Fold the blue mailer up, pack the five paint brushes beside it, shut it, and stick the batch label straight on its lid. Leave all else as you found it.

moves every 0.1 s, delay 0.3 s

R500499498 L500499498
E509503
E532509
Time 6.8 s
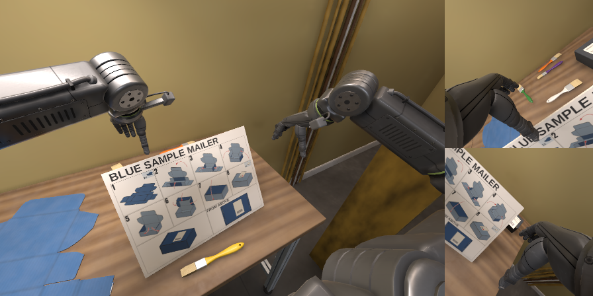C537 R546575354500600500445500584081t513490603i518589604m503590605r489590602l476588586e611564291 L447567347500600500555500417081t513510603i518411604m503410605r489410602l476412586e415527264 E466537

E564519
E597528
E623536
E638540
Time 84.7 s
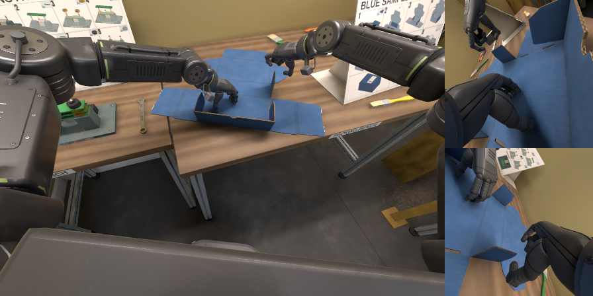C557 R548593389503595530420484558028t513511591i513568591m505536562r491534555l482533550e593545298 L502613367500600501415501447060t513497605i517425605m503424605r490424602l477424591e423544316 E506557

R549518448499502499500 Lt500502499
R545525448499502499500
R538533454499502498500
R530539463 Lt499501500
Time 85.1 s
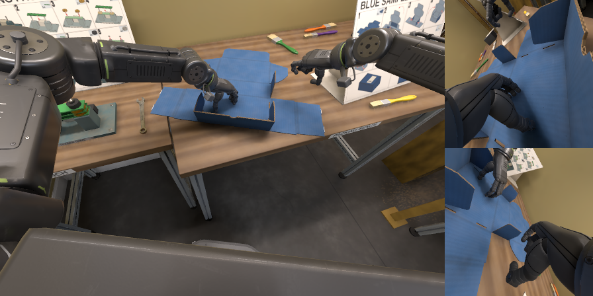C557 R566593373505595531421485559028t513511591i513568591m505536562r491534555l482533550e610543283 L501613367500600501415501447060t513497605i517425605m503424605r490424602l477424591e423544316 E506557

R519545477
R510545489
R503538496e499511502
R499527499e498505504
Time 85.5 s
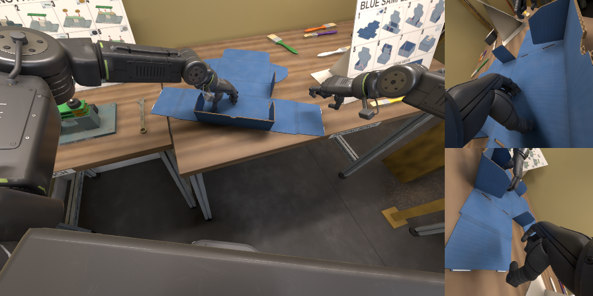C557 R579604359507595531422486561028t513511591i513568591m505536562r491534555l482533550e621547267 L501613367501600501415501447061t513497604i517425605m503424605r490424602l477424591e423544317 E506557

R496514501
R494506502
R492503502t501499500
R491502502 Lm501493501
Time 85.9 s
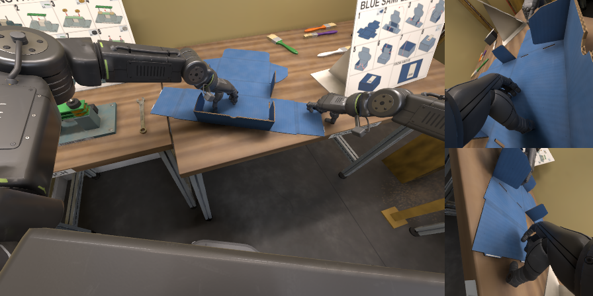C557 R581616357507595530422487561028t513511591i513568591m505536562r491534555l482533550e621551266 L501613367501600501415501447061t513498604i517425605m503424605r490424602l477424591e423544317 E506557

R492502502
hold
Rt503500500
Rt504501500
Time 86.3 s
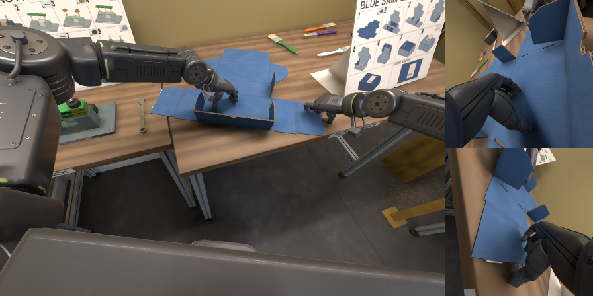C557 R579616357507595530422487561029t511510591i513568591m505536562r491534555l482533550e620551268 L501613367500600501415501447061t513498604i517425605m503424605r490424602l477424591e423544317 E506557

Lt500500501
Rt505501500 Li500499500
R497501500502499503500t505502500
R497497500505498507500
R497493499509496511500t506502499
R497489499511495513500 Lt500499499m501492502
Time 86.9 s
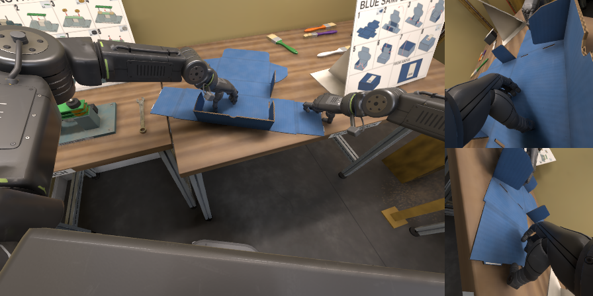C557 R578616357507595530421487560030t511510591i513568591m505536562r491534555l482533550e620551268 L501613368500600501415500447061t512497605i517424605m503424605r490424602l477424591e423544317 E506557

R497486498512495514500t505503498
R496483498512496514500t505504498
R495481499511496513500
R492479500508497510500
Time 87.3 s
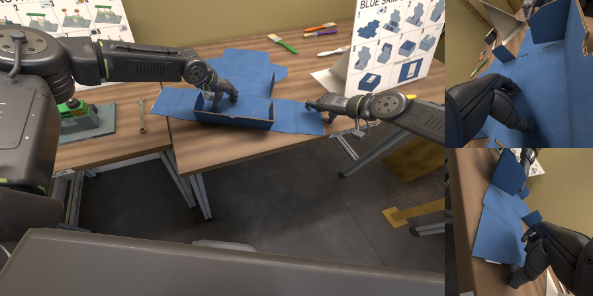C557 R578613357494592539421472555030t512509592i513568591m505536562r491534555l482533550e622555263 L501613367500600501415501447061t513498605i517424605m503425605r490424602l477424591e423544316 E506557

R486477502506498507500t505505497 Lt500498500
R481474503504499505500
R475475505500500501500 Lt500498501
R468479507496501497500e496476518
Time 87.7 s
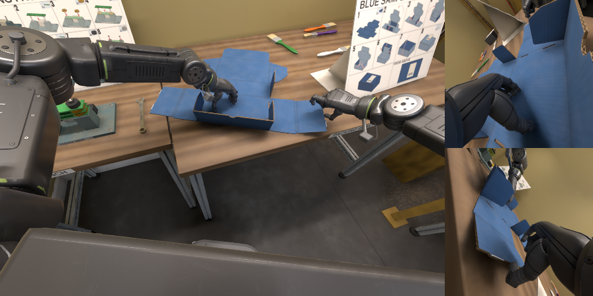C557 R576605357480585549424455546028t514511590i513568591m505536562r491534555l482533550e623561258 L501613367501600501415501447061t513498604i517424605m503424605r490424602l477424591e422544317 E506557

R462484509493502493500t504500499 Lt500498501
R461486510491504490500t502498500 Lt500498500
R462485509490505487500t500497500
R461482509489505486500t499498500 Lt499498500
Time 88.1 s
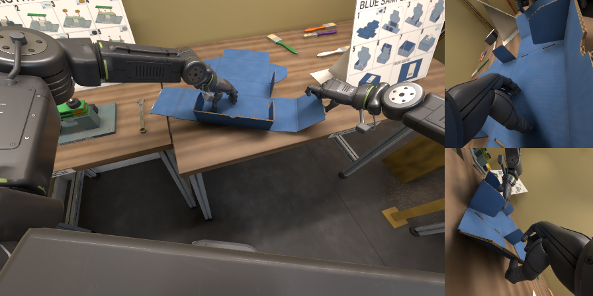C557 R567598358482586547423458548025t517515589i513568591m505536562r491534555l482533550e623554262 L501613367501600501415501447061t513497605i517424605m504424605r490424602l477424591e423544317 E506557

R459480511490506487500t498498500
R457481511492505489500e467460536
R454485512494504492500e466469534 Lm501493501
R451491513496503495500t503505498e466478532
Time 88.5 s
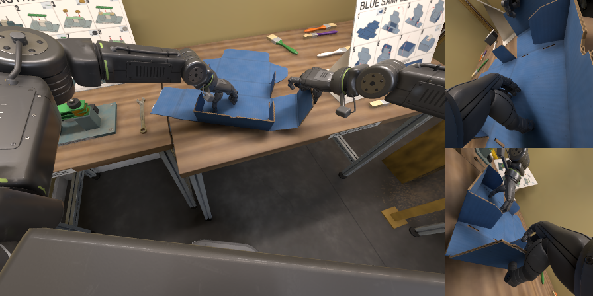C557 R555593361498593536421476556031t513509591i513568591m505536562r491534556l482533550e615538275 L501613368501600501415501447061t512497604i517424605m503424605r490424602l477424591e423544317 E506557

R449498513497502498500t505507498e466487531 Lm502493501
R449505513t505509497e466494530
R451510512t506509496 Lm502494501
R453514509500501501500 Lt500498501
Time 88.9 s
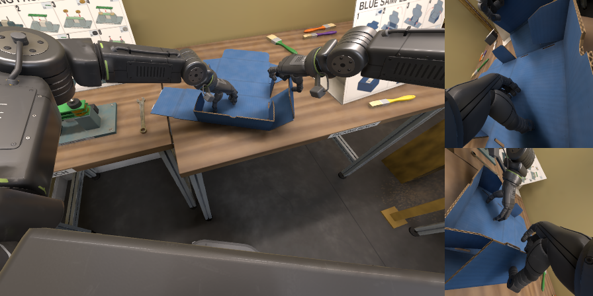C557 R540588364508595531421487560034t510506592i513568591m505538564r491534556l482533550e604529286 L501613368501600501415501447061t512497604i517424605m503423605r490424602l477424591e423544317 E506557

R463513506
R478509504t500499499 Lt499498501
R491505502t500497500 Lm500495501
Rt499496500
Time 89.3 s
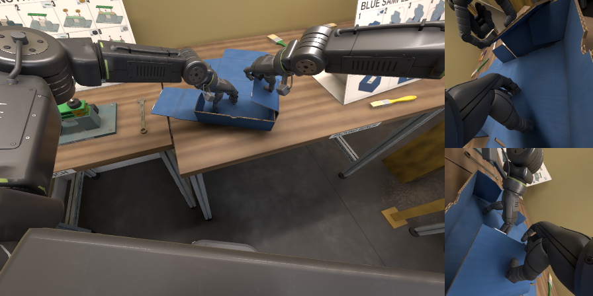C557 R524592367508595529422488561023t515516589i513568591m505536562r491534555l482533550e593529295 L501613367500600501415501447061t513497605i517424605m504423605r490424602l477424591e424544316 E506557

Rt500495500
Rt500495500 Lt499499500
Rt500495500
R503501500t500495500
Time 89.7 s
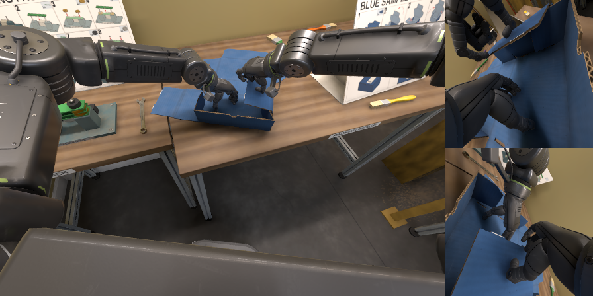C557 R521592367507595530422487561025t514515589i513568591m505536562r491534555l482533550e591530296 L501613367500600501415500447060t513497605i517424605m504423605r490424602l477424591e423544317 E506557

R512490499t500495500
R524477497t501495500 Lm500496502
R537471495e526486476
R546475492e531491472 Lt498499499
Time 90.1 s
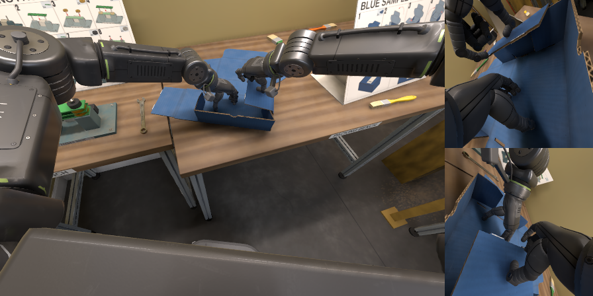C557 R522592367507595530422487561027t513512590i513568591m505536562r491534555l482533550e592530296 L502613367500600501415501447060t513497605i517424605m504423605r490424602l477424591e424544317 E506557

R550484491e533499470 Lm500496501
R552492491t500501500e533506470
R553500491t499502500e532511470
R554508491e530515471
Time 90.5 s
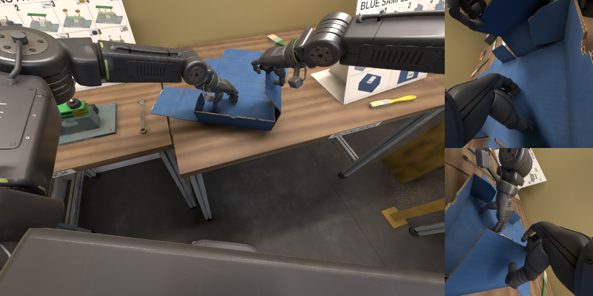C557 R534583365507595530422486561030t514509591i513568591m505536562r491534555l482533550e599526289 L502613367501600501415501447061t513497604i517424605m503424605r490424602l477424591e423544317 E506557

R552516492e527520473
R549521492m500501501e523520475 Lt499498501m500497502
R542513493e518515478
R533499494 Li500501500
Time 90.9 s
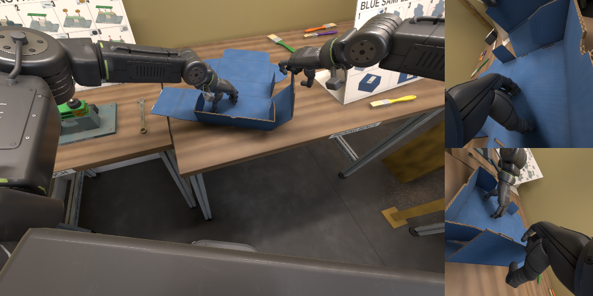C557 R552583362507595530422486561029t513511591i513568591m505536562r491534555l482533550e610529279 L501613367501600501415501447061t513497604i517424605m503423605r490424602l477424591e423544317 E506557

R518479499
R504465505498500500500
R487472519494499501500 Lm501496502
R474490533489497502500
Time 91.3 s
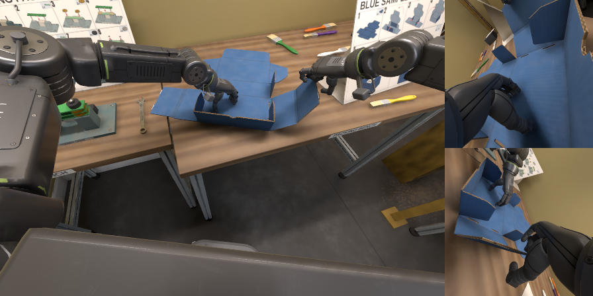C557 R566586359507595530422486561029t513511591i513568591m505537563r491534555l482533550e617535270 L501613367501600501415501447061t512498604i517424605m503425605r490424602l477424591e423544317 E506557

R463509545485496502500 Lt499497500
R457520552484496503500e442509565
R453525554484497503500
R454525553485497503500
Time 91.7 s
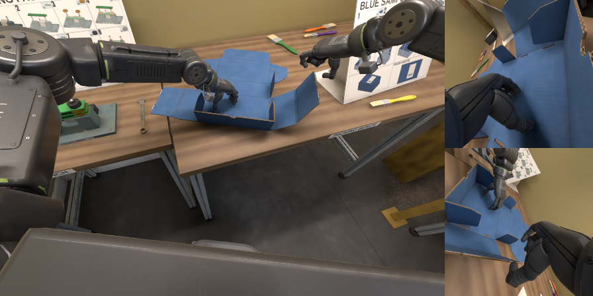C557 R561579368504598519420492560029t513511591i513568591m505537563r491534555l482533550e610533281 L501613367501600501415501447060t513498605i517425605m503424605r490424602l477424591e423544317 E506557

R465519538490498502500
hold
R493505506 Lt498496501m500496501
hold
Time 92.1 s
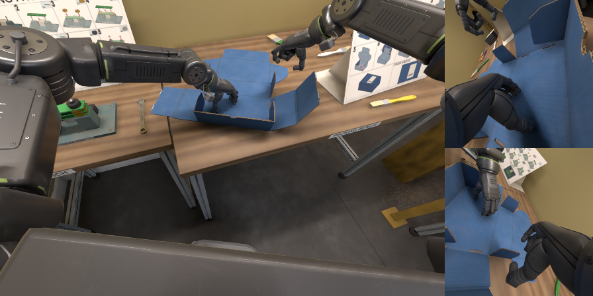C557 R546587384500600501418500557029t513511591i513568591m505537563r491534555l482533550e585540301 L502613367501600501415501447061t513498604i517425605m504424605r490424602l477424591e423544316 E506557

Lm500497501
R500501501500500500500
hold
hold
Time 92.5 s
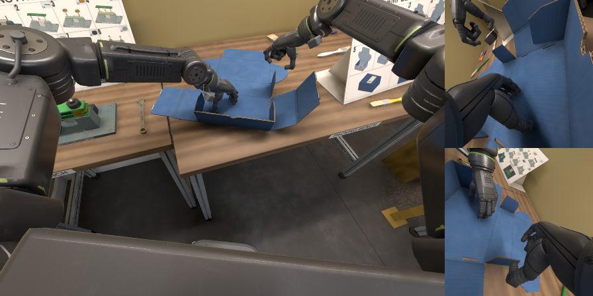C557 R544588386500600500418500557029t513511591i513568591m505537563r491534555l482533550e582541303 L501613367500600501415501447060t513497605i517425605m503424605r490424602l477424591e423544316 E506557

Lt498497500
Ri500500501m500499500
Rt501497505i500504507m500500507r500500503
Rt502490511i502512512m499508525r500499518l501497509
Rt502483512i502515512m498532539r498518541l499506530 Lt498496499
Rt499482507i504516505m498545534r497542544l496532540
Rt501488502i504509501m499543518r498554528l492555526
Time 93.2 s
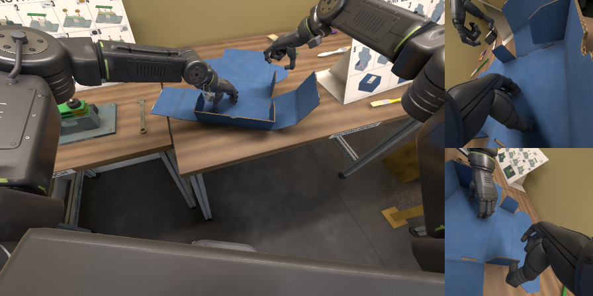C557 R544588386500600500418500557030t513510592i513569593m505536564r491534556l482533550e582541303 L502613367500600501415501447060t513497605i517425605m503424605r490424602l477424591e423544316 E506557

Rt499495500m500526504r500541507l494544509 Lm501498502
Rt499498500m500513499r501519499l498525496
Rm500505499r500508498l501508497
Rt499507501i500497501m500498499r500499499l501492503 Lt498496501m500499502
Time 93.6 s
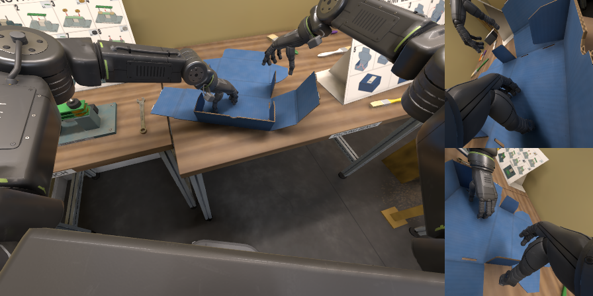C557 R544588386500600500418500557079t514491603i516588604m503577606r489569604l478559592e582541303 L501613367501600501415501447061t513497604i517425605m503423605r490424602l477424591e423544316 E506557

R501504500t500512501i500492501m500491500r500492500l501493503
R501506500t500512501i500488501m500488500r500488500l500492503
R500509500t500512500i500488500m500487500r500488500l500496501
R499509501t500505500i500489500m500489500r500490500
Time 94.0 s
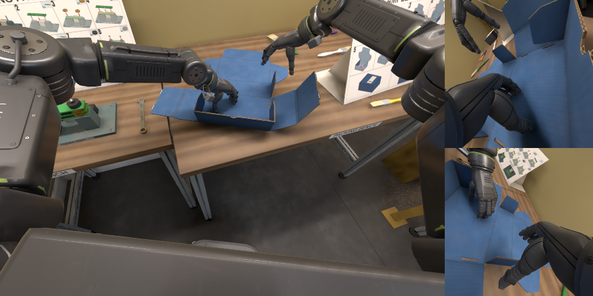C557 R544588386500600500418500557081t513491604i518589604m503589605r489588602l477583589e582541303 L501613367501600501415501447060t513497604i517425605m504423605r490424602l477424591e423544316 E506557

R499509501t500505500i500495500m500495500r500495500l500498500
R500509500t500503500i500499500m500500501r500497500
R500509500t500510500i500498500m500499500
R500509500t500504500i500496500m500496500r500496500l500497500
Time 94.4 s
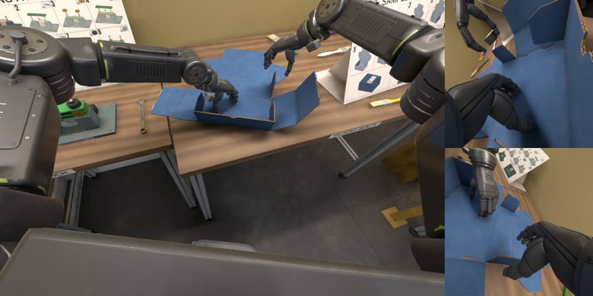C557 R544590386500600500418500557056t513505605i518574605m503574605r490574602l477574592e582542303 L501613367501600501415501447060t513497604i517425605m503424605r490424602l477424591e423544316 E506557

R500509500t500508500i500490500m500490500r500491500l500494500
R500510500t500504500i500490500m500490500r500495500
R500511500i500495500m500495500r500495500l500495500
R500511501t500503500i500497500m500496500r500496500l500495500 Lm501499501
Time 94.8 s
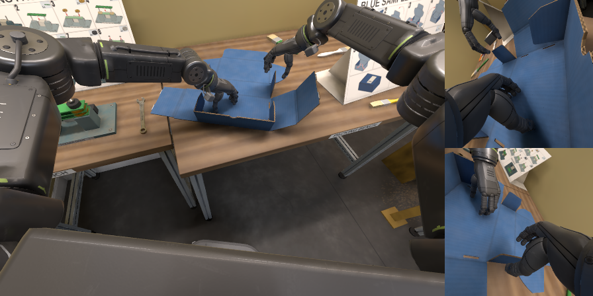C557 R544594386500600500418500557045t513512605i518569605m503570605r490570602l477571592e582544303 L502613367501600501415501447060t513497604i517425605m503424605r490424602l477424591e423544316 E506557

R500512501t500504499i500497499m500498499
R500512500t500510498i500494499m500496499
R500512500t500501500i500499500m500499500
R500512500t500505499i500497500m500498500r500494500l500494500 Lt498495500
